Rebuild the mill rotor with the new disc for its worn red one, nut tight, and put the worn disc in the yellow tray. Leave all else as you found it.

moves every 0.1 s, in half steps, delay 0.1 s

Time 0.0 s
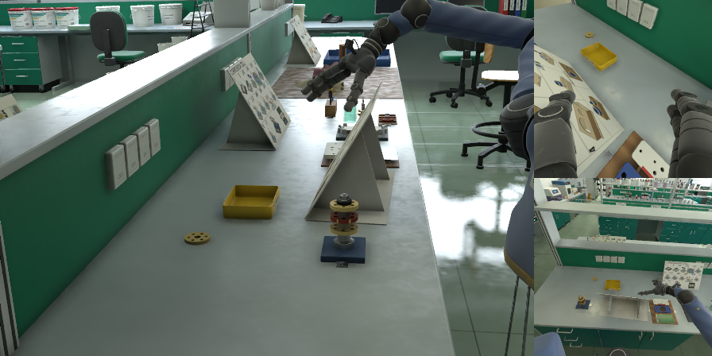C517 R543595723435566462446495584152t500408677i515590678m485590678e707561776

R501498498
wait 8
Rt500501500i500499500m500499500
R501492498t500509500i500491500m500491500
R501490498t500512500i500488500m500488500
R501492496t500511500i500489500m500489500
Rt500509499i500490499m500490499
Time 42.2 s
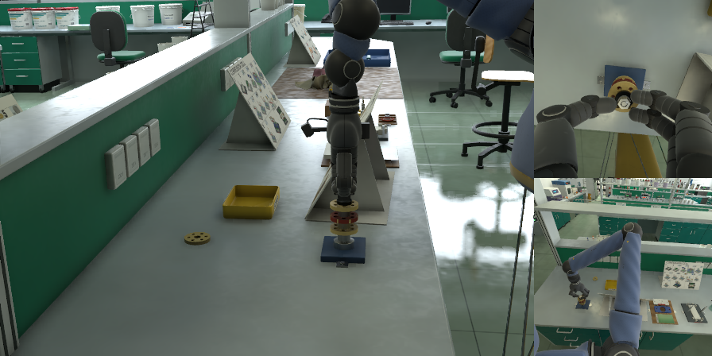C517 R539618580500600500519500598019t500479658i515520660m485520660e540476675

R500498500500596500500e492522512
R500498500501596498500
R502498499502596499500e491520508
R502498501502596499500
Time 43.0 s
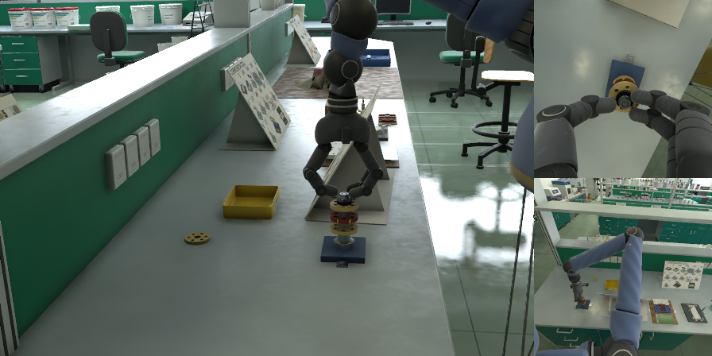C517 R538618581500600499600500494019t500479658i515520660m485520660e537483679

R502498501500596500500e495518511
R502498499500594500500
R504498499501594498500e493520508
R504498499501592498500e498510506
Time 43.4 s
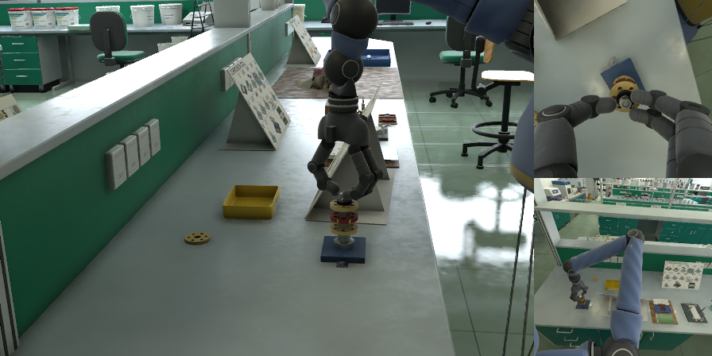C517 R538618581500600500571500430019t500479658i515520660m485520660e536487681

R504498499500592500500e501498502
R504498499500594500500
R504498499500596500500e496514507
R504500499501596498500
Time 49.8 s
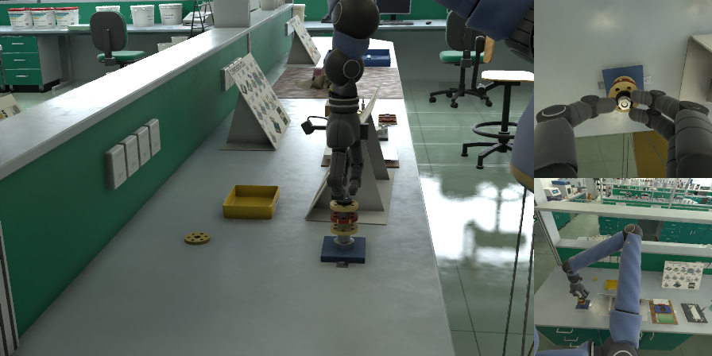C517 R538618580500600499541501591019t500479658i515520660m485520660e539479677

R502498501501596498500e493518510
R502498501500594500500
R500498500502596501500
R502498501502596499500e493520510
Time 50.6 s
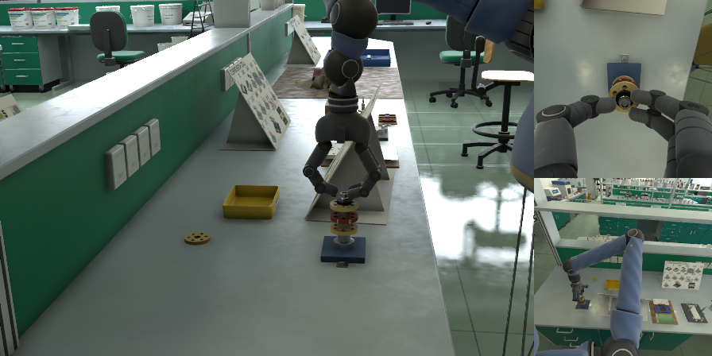C517 R538618581500600499596500471019t500479658i515520660m485520660e536486681

R504498499501594498500e499506504
R502498499502592501500e503492497
R504496499502590501500
R504498499501590498500e495516509
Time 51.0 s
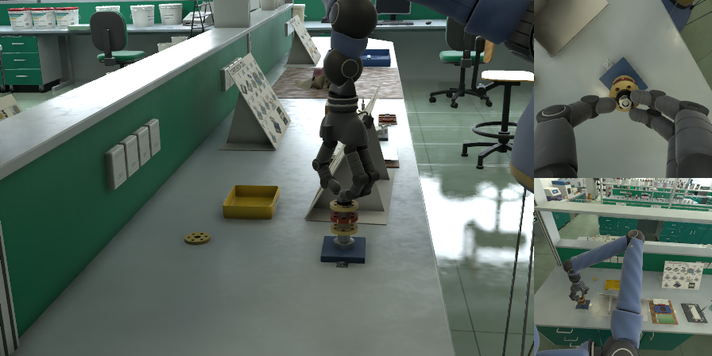C517 R538618581500600500554500416019t500479658i515520660m485520660e536487681

R502498499500592500500
R502498499500596500500e494518507
R505498497500596500500
R505498497500590500500t500505500i500495500m500496500e495518509
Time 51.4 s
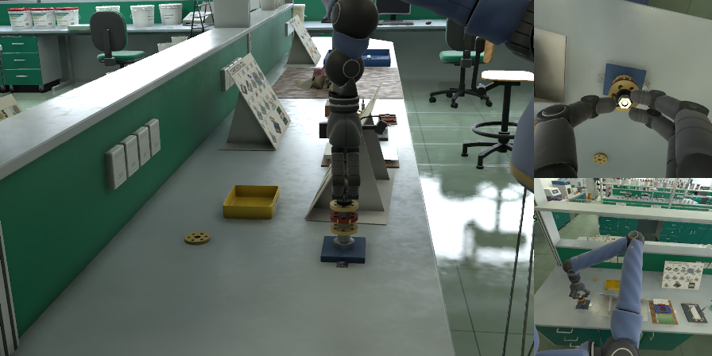C517 R539618581500600500487500401019t500479658i515520660m485520660e535490682

R505500497501556498500t500506500m500495500
R502500499i500495500m500495500
R502498499500502500500t500504500i500494500m500495500
R502498499t500498500i500498500m500495500
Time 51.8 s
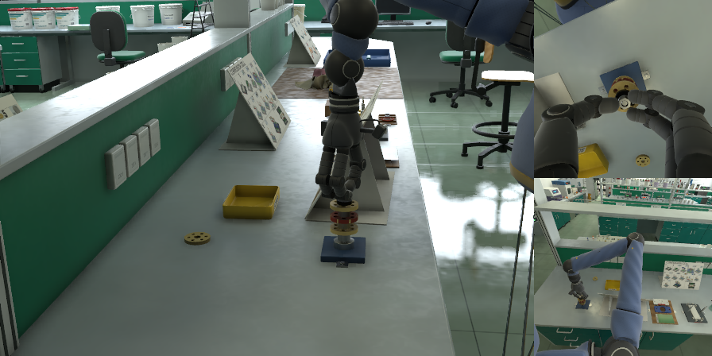C517 R539618581501600500447500415010t500484658i515516660m485516660e534493683

Ri500500499m500495500
R502498499500492500500i500500499m500495500
R501498498500460500500m500495500
R501498498499424502500t500502499i500497499m500499499e504490499
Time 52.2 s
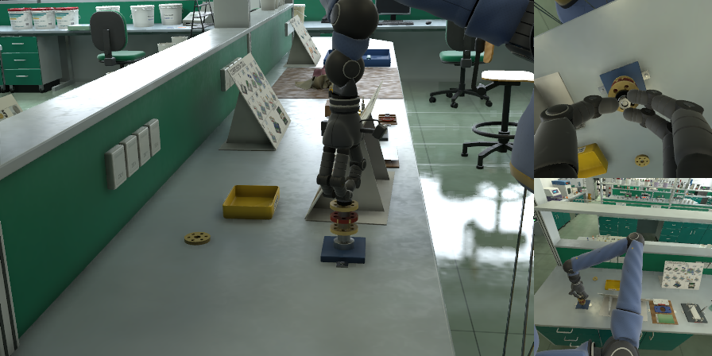C517 R539618581500600500449500414009t500482658i515515661m485511660e534493683

R501498498499408502500t500504498i500495498m500499498
R502498501500404500500e505486497
R502498501500404500500t500504499m500499499
R501498498499404502500
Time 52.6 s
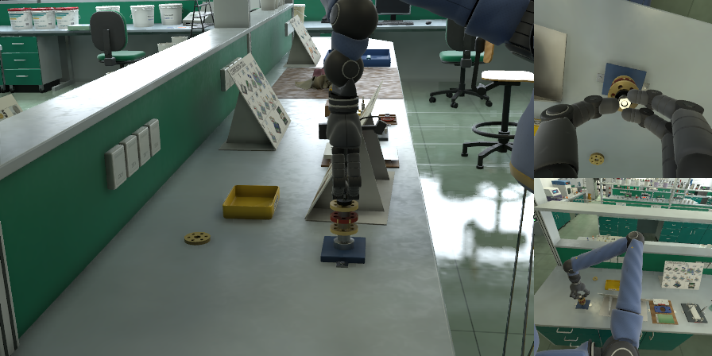C517 R539618581501600499509499400006t500484657i515516661m485509659e535489682

R501498498499404502500t500502500i500494497e506486495
R501498498499404502500
R501498498499404502500e507486492
R501498498499404502500
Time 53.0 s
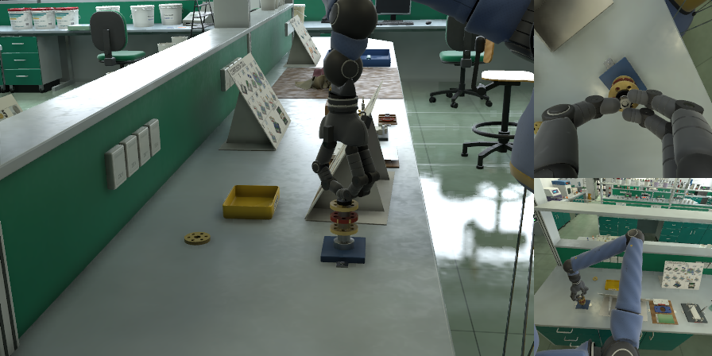C517 R538618581500600499573499431005t500485658i515515661m485510659e536486680

R501498498499404502500e506486493
R502498499500404500500
R502498499500404500500e506486493
R502498499499404502500
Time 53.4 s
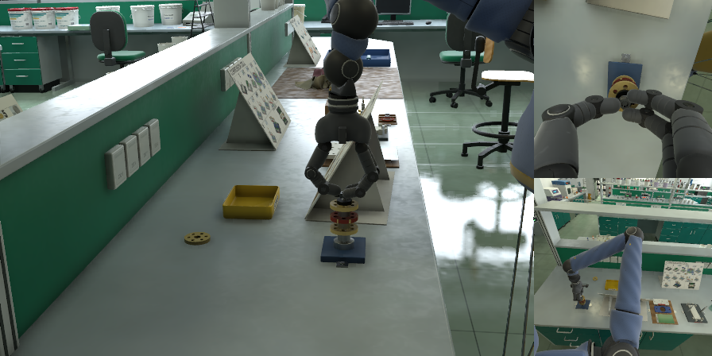C517 R538618581500600500600500497005t500484658i515515661m485510659e538482678

R502498499499404502500e506484493
R502498499499404502500
R502498499500404500500e507486492
R502498499500404500500
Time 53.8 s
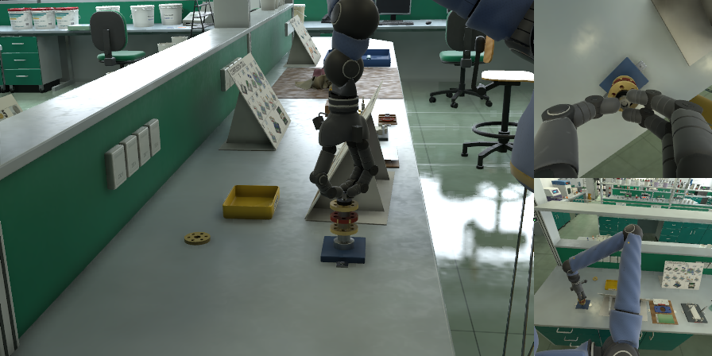C517 R538618580500600500577500563005t500484658i515514661m485510659e539478676

R502498499499404502500e508484494
R502498499499404502500
R502498499500404500500e508484494
R502498499500404500500
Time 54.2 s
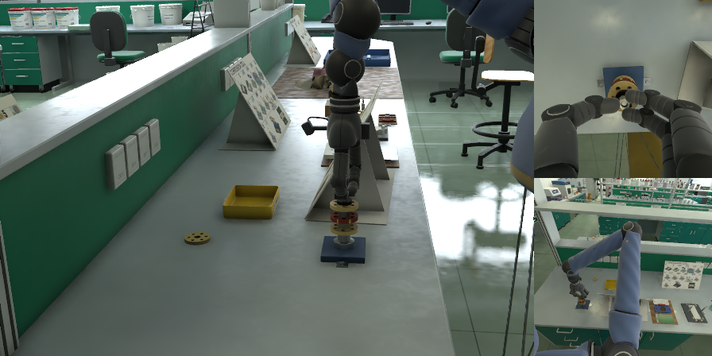C517 R539618580500600500516500599004t500484658i515512659m485509659e541474674

R502498499500404500500e508484494
R502500499498404499500
R504500499498404499500e508484494
R504498499499404502500
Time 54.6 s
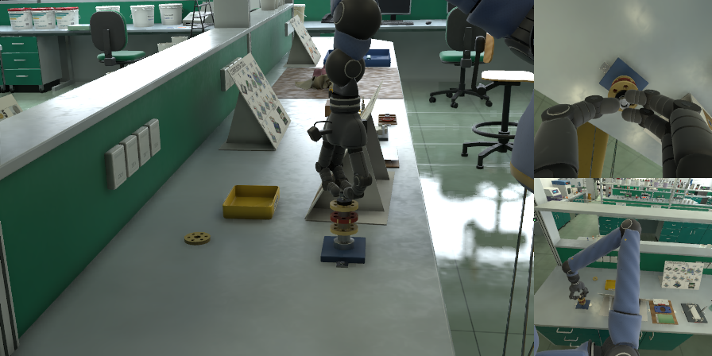C517 R539618580500600500447500585004t500484658i515512659m485509659e543470672

R504498499499404502500
R504500499500404500500t500504499i500498500e508488494
R502500501500404500500
R502498501500414500500
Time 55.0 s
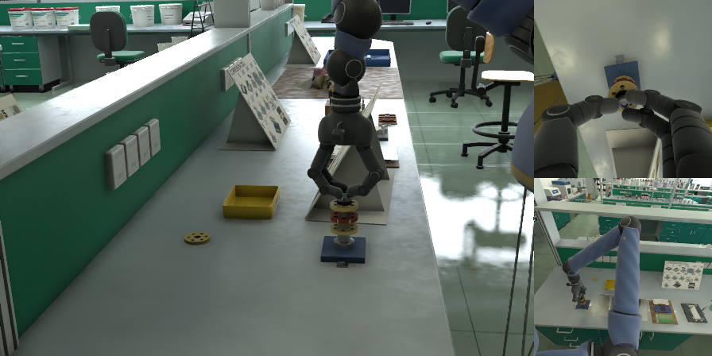C517 R539618581500600500404500528004t500484658i515512659m485509659e545466670

R502500499500448500500e504492495
R502500499
hold
hold
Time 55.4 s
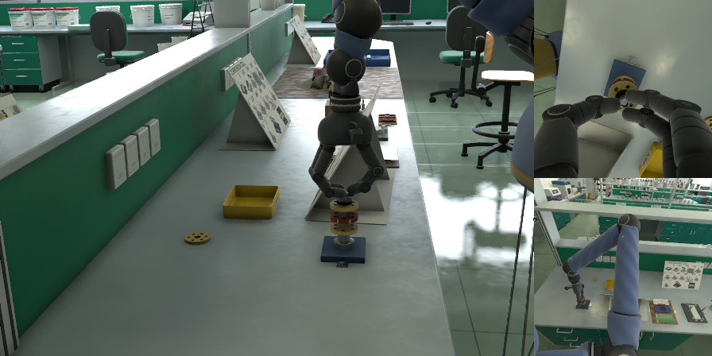C517 R539618581500600500401500487004t500485658i515512660m485510659e547463668

R502480499
R503460497
R503456482500512500500i500496498m500497499
R506468466500522500500
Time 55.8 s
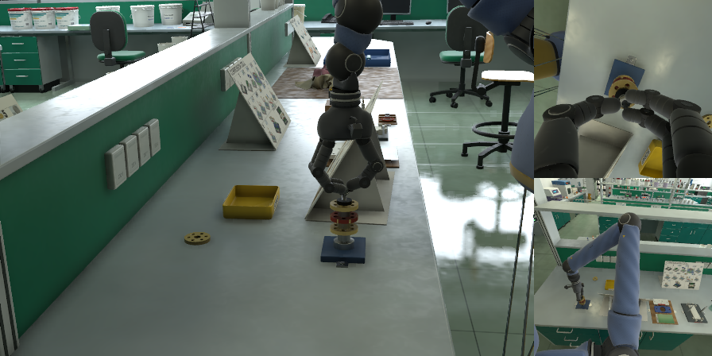C517 R539614581500600499401500488003t500485658i515512660m485510659e549461669

R504482453502530501500
R503494449502536501500
R504498445500536500500
R503498447500536500500e487512461
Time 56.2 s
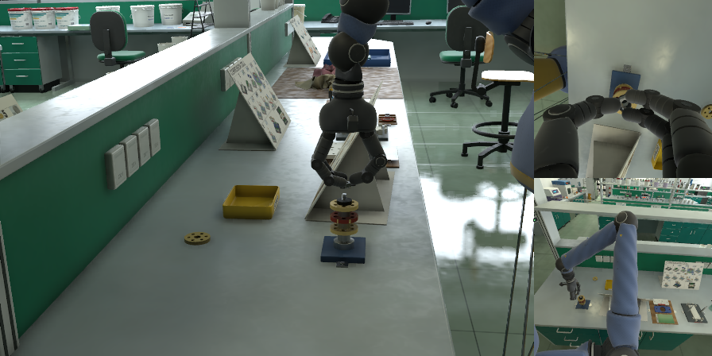C517 R539610572500600500400500509003t500485658i515512660m485509660e548460663

R503496447500536500500e490510457
R505498447500536500500e487514459
R506502445500536500500e485520460
R506504445498536499500e485522460
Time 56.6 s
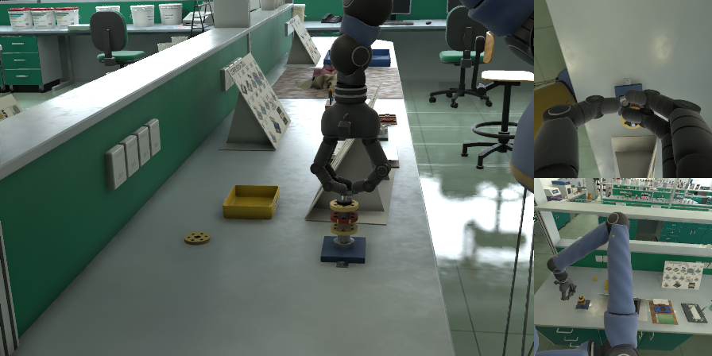C517 R540610561500600500406500535003t500485658i515512660m485509660e546463653

R503510449498536499500
R502518451499536502500
R504530451499534502500
R504540453500534500500
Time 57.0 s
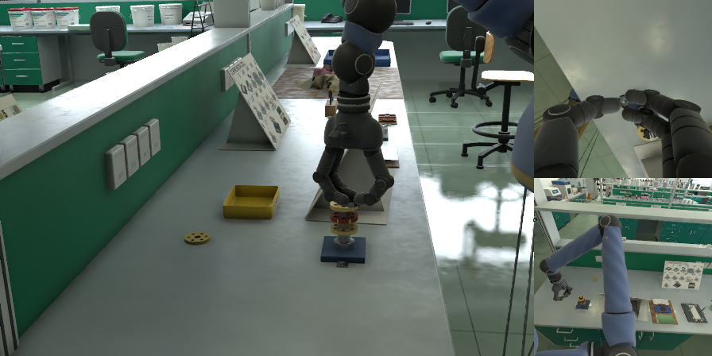C517 R540612550500600500420500559003t500485658i515512660m485509660e543467644

R504562459500534500500
R504582466499530502500
R502592478499522502500e468572459
R501592488500516500500e472570469
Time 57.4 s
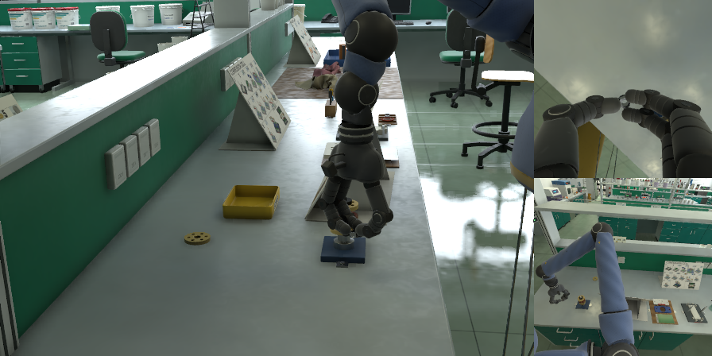C517 R540626541500600500437500577003t500485658i515512660m485509660e537479634

R504574495498510501500e477560481
R504552499498506501500
R502524501
R502506499
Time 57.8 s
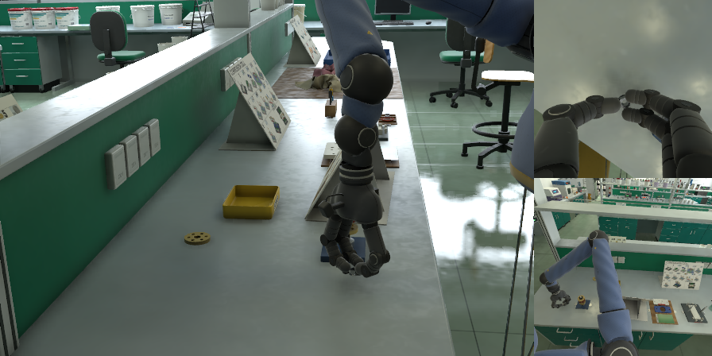C517 R540642540500600500444501583003t500485658i515512660m485509660e532491629

hold
hold
hold
hold
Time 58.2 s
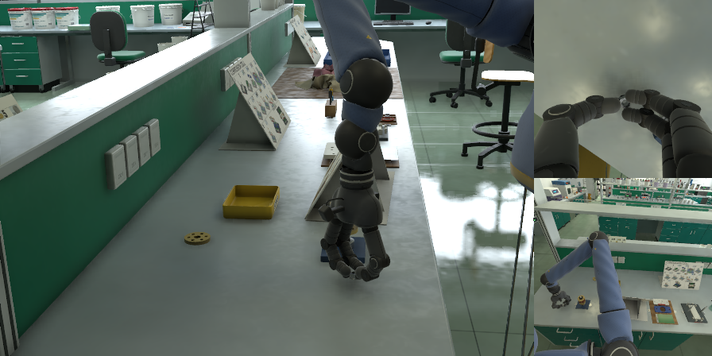C517 R540643540500600499444501583003t500485658i515512660m485509660e531492629

Ri500495497
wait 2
R504514499
R504530501
R504530501
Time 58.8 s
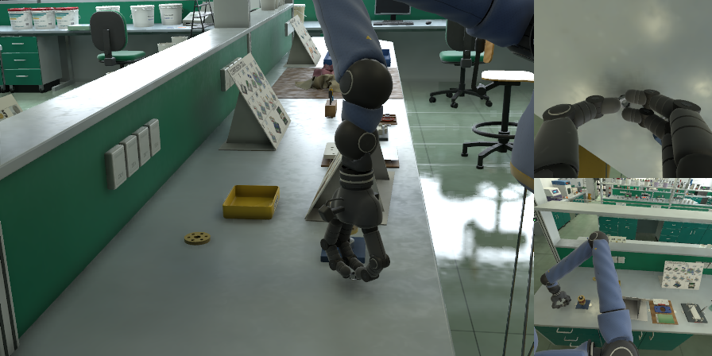C517 R540644540500600499444501583003t500485658i515512660m485509660e531493628

R502518499t500502499i500496498m500498499
R502508499t500501500i500499500m500499500
Rt500499500i500501500m500501500
R502506499502500501500t500498500i500503500m500503500
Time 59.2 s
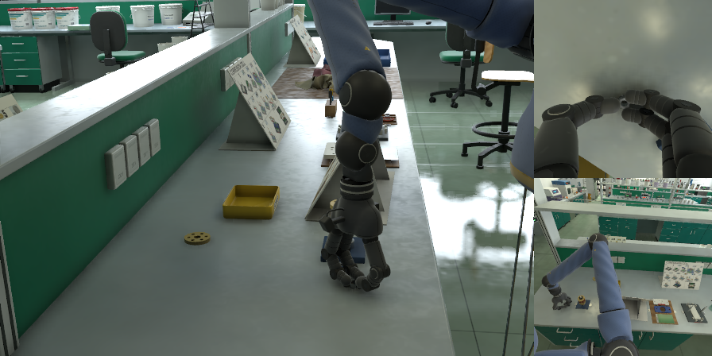C517 R541648540500600499444501583003t500485658i515512660m485509659e530496628

Rt500496500i500504500m500504500
Rt500496501i500505501m500505501
Rt500492501i500510502m500512501
Rt500495501i500511502m500513501
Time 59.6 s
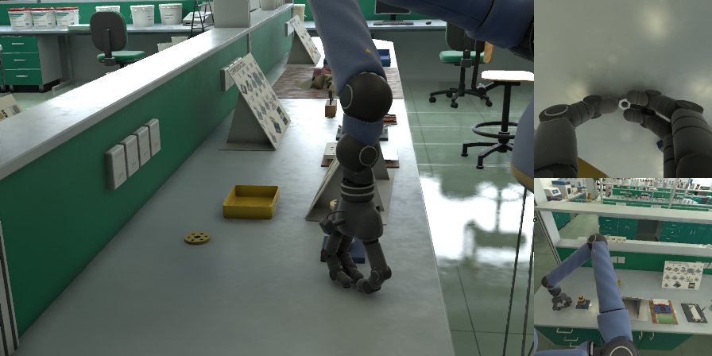C517 R541649540500600500444500583009t500481658i515514659m485512659e530496627

Rt500497500i500511502m500508500
Ri500504501m500502500
hold
hold
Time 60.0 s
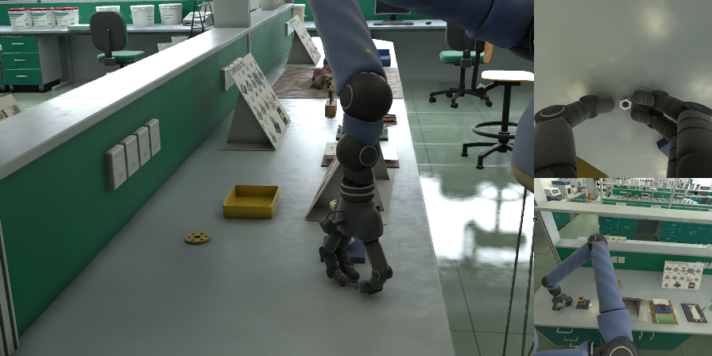C517 R541649540500600500444500583024t500476659i515523660m485522660e530496627

hold
R502478499
R502454499t500496500i500504500m500504500
R502432499t500488500i500512500m500512500
R504420499t500485504i500514504m500516505e519448520
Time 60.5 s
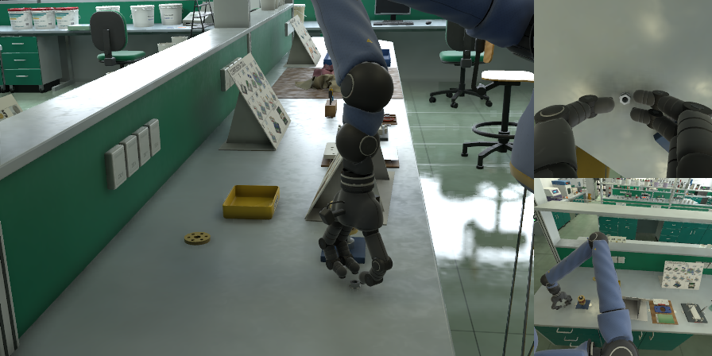C517 R540643540500600500444500583027t500475659i515525660m485524660e531493628

R503410503i500511505e524440526
R501404511e525438535
R501404525501502498500e525440549
R500414544501504498500e524446561
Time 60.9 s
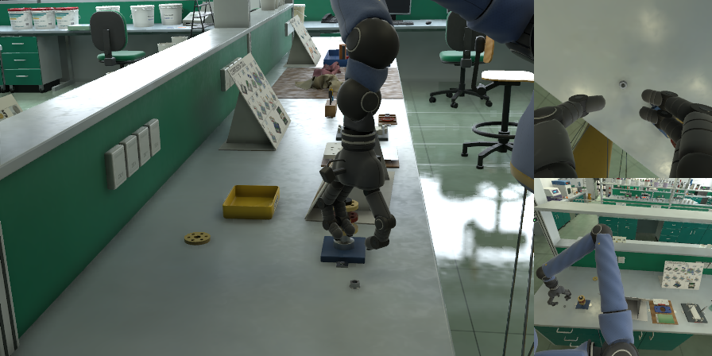C517 R541623542500600499444500583054t500461662i515538665m485538665e536480634

R498432564502506501500
R499452581502506501500
R498474591501508498500
R496490597502508499500e510494593
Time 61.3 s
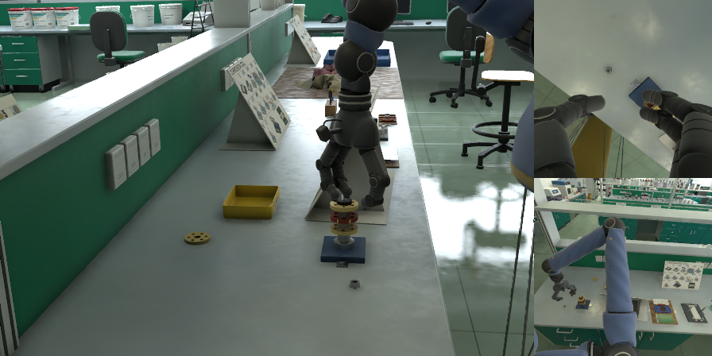C517 R540610557499600499448500585054t500461663i515538665m485538665e541470651

R497498595502508499500e512496585
R498500585502506501500
R499508560502506501500
R502518536502506499500
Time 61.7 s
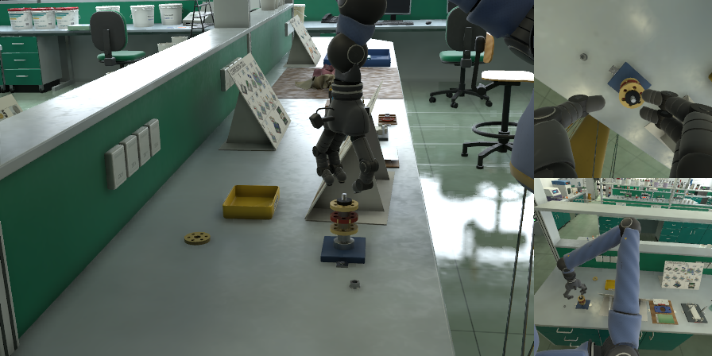C517 R539610577499600499452500588054t500461663i515538665m485538665e544468670

R502516513
hold
hold
R502496499
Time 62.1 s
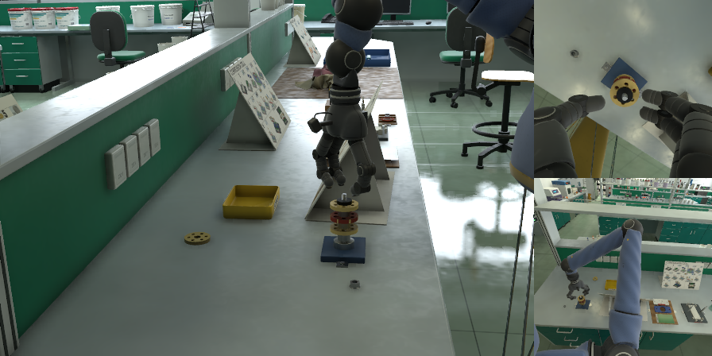C517 R539613580500600500454500589054t500461663i515538665m485538665e543471674

hold
hold
hold
hold
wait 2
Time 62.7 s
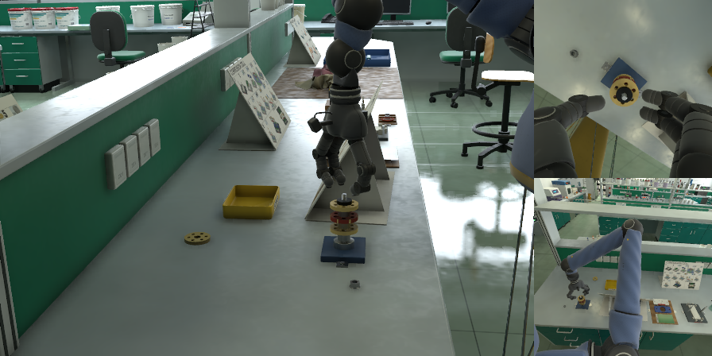C517 R539613580500600501454500589054t500461663i515538665m485538665e544470674

R500518500499500502500
R498538499
R500540500
R501528498e487520494
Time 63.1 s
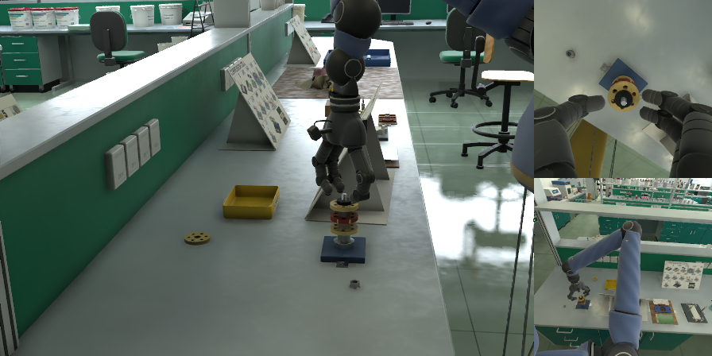C517 R539619580500600500454500589054t500461663i515538665m485538665e542473673

R502514499e494510498
R505506497e496506499
hold
hold
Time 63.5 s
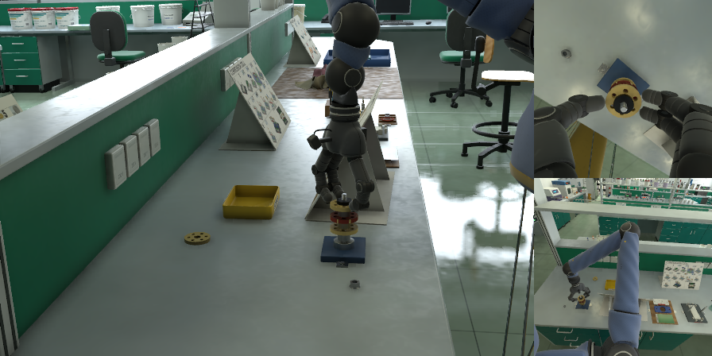C517 R539622580500600500454500589054t500461663i515538665m485538665e540475672

Rt500503498i500496495m500495495
Rt500506496i500495495
Rm500495496
Rt500503498i500496499m500501500
Rt500496503i500496499
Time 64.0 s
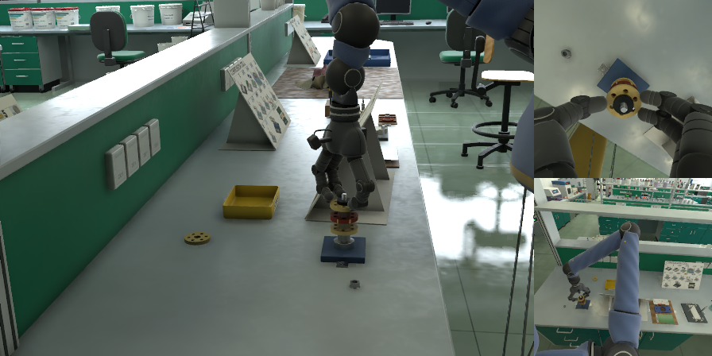C517 R539622580500600500454500589046t500466659i515533661m485534661e540475672

Rt500497504i500498499m500499500
Rt500500502i500497498m500498499
Rt500504500i500496498m500496498
Rm500497499
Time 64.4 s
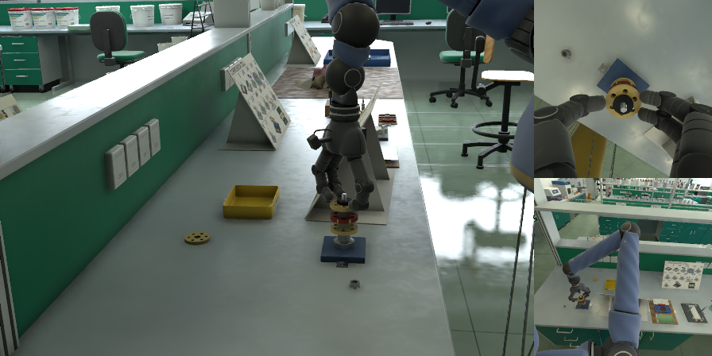C517 R539622580500600500454500589048t500463662i515533661m485534661e540475672

Rt500504497i500495498m500496498
hold
Rt500503498
hold
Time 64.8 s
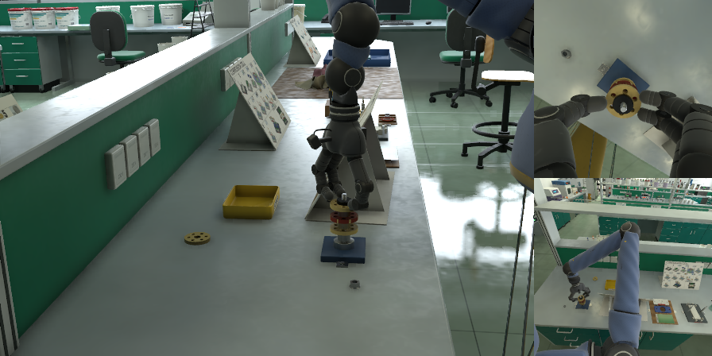C517 R539622580500600500454500589047t500464661i515533660m485534660e540475672

R502494499
R502478499
R503460497
R503450497
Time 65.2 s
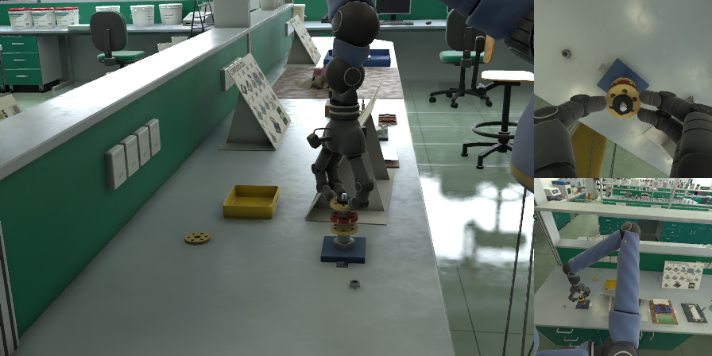C517 R538620580500600500454500589047t500464661i515533660m485533660e541475672

R506450495
R515458486500498500500
R526468468500496500500e509480478
R541482445500494500500e501486448
